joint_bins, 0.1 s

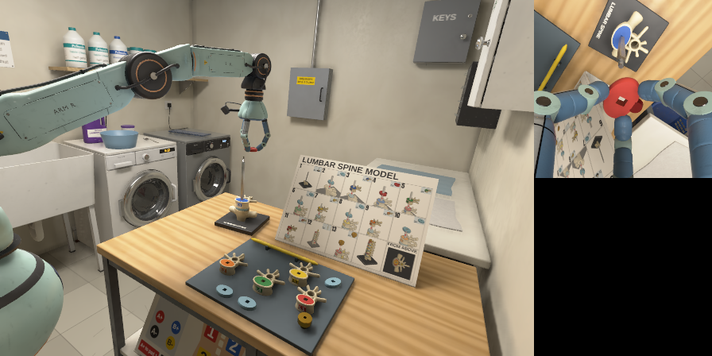R joints 24 55 28 2 93 -22, 617 -275 1129, 0 1 -100, 100 -3 0, 32, tips 0 -23 147, 21 12 146, -21 12 146. Torso joints 317. Base. Camera -236 -671 1314, 89 35 -30, 38 -92 6

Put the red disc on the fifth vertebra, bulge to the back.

127 122 143 127 120 130 30 128 128 128 128 128 128 128 128 128 128 128 128 128
